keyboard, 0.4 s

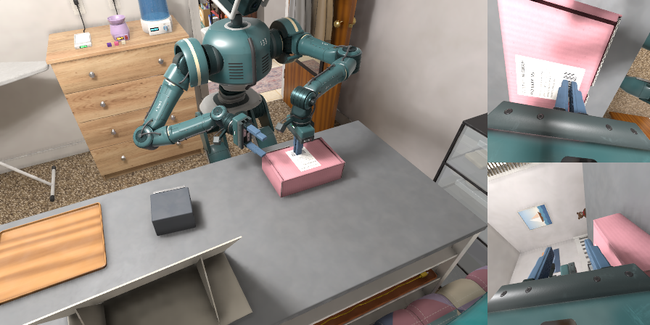R 37 648 810, 66 7 -74, -3 100 7, 60. L 165 719 869, 0 100 0, -36 0 93, 5. Base. Camera 805, -2 66 75, 100 3 0

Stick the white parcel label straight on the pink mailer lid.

L> d4 r21 w3 q1 z3
